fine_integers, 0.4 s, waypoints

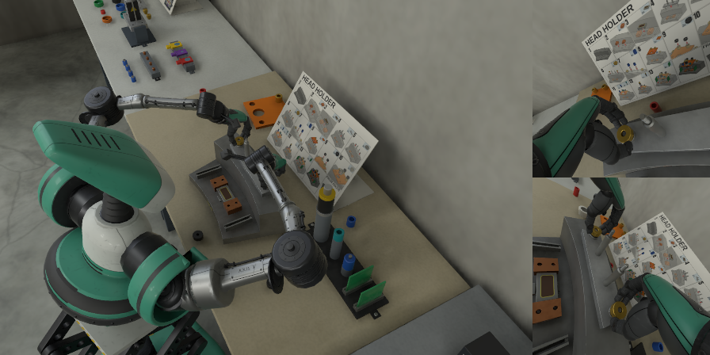R 527 -81 162, 0 -2 -100, 90 44 -1, 27, tips 15 26 125, 24 68 126, 7 70 126, -10 40 65, -21 39 59. L 602 114 164, 1 -2 -100, -100 -2 -1, 28, tips 15 -24 124, 23 -67 125, 7 -68 125, -10 -40 65, -21 -39 58. Base. Camera -131 -701 1168, 49 46 -74, 68 -73 -1
52666,-8147,16222,16597,26606,-245,2725,1488,2634,12456,2411,6762,12568,654,6957,12576,-990,4004,6469,-2138,3916,5863,60222,11400,16416,22370,-21982,266,2843,1473,-2414,12437,2335,-6738,12511,655,-6776,12525,-961,-3993,6458,-2125,-3944,5828,0,0,0

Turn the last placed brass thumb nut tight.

52777,-8219,16310,14375,27819,-92,958,1662,4439,11871,2216,5898,12272,643,6044,12195,-992,4012,6351,-2037,3923,5633,60317,11337,16471,24100,-20093,179,947,1666,-4751,11727,2244,-5799,12288,561,-5816,12161,-948,-4000,6298,-2106,-3943,5615,-5,-3,-4
